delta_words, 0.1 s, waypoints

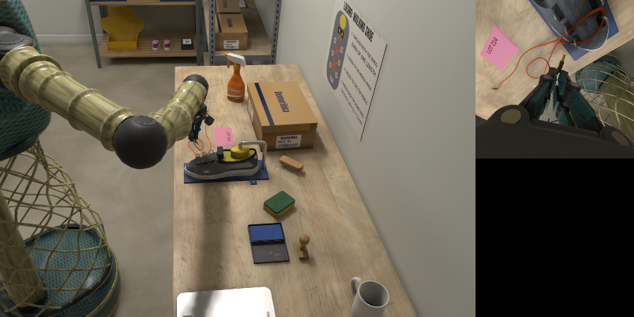R -139 906 1250, -11 96 25, -78 7 -62, 6. Base. Camera 1032, 2 63 77, 100 -4 0

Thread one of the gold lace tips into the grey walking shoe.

R right 13 down 6 near 42 tipaway 8 cw 8 tipright 8 close 6 B499500500
